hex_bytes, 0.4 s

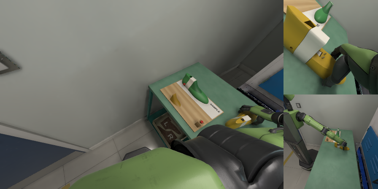R 681 633 252, 16 99 7, -36 -1 93, 75, tips 15 0 124, 24 90 125, 6 91 124, -11 43 56. Base. Camera 650, 0 83 56, 100 0 0

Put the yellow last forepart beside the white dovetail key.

7F18017CC80881D7F90007FE7757FF80189380180089C8148077F5843800800800
